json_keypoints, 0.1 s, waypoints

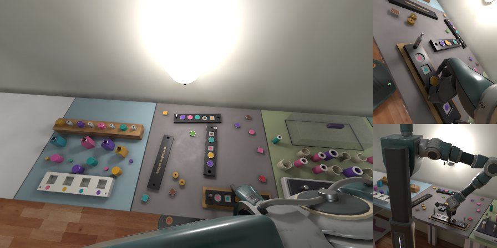R 148 -244 23, 0 0 -100, 95 30 0, 22, tips 16 21 106, 16 73 108, 7 44 74, -10 40 66, -21 39 60. Base. Camera 118 -17 753, 52 -9 -85, -17 -99 0
{"arm": {"points": [148.2, -244.4, 143.1, 127.9, -250.7, 23.2, 168.1, -238.1, 23.1], "thumb": [16.5, 21.2, 106.5], "index": [16.5, 72.8, 107.9], "middle": [6.7, 43.9, 73.6], "ring": [-10.0, 39.9, 65.6], "little": [-21.1, 39.0, 59.8]}, "base": [0.0, 0.0, 0.000]}

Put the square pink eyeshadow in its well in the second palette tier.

{"arm": {"points": [166.6, -262.7, 162.0, 146.3, -268.8, 42.0, 187.0, -256.4, 42.0], "thumb": [16.4, 20.9, 106.5], "index": [16.3, 72.8, 107.9], "middle": [6.7, 43.9, 73.7], "ring": [-10.1, 40.0, 65.9], "little": [-20.9, 39.6, 59.3]}, "base": [-0.7, 0.3, 0.000]}
